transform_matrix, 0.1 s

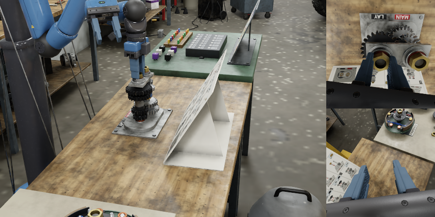R 459 -390 401, 42 -59 -68, -82 -58 0, 48. L 469 -181 215, 0 0 -100, 16 99 0, 29. Base. Camera 947 -1503 734, -26 87 -43, 96 27 -2
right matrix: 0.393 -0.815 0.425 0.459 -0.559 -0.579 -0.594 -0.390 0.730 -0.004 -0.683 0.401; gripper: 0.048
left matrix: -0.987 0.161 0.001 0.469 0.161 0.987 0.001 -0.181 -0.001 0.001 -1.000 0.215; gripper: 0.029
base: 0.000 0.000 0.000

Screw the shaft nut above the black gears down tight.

left matrix: -0.922 0.387 0.001 0.469 0.387 0.922 0.000 -0.182 -0.001 0.001 -1.000 0.216; gripper: 0.000
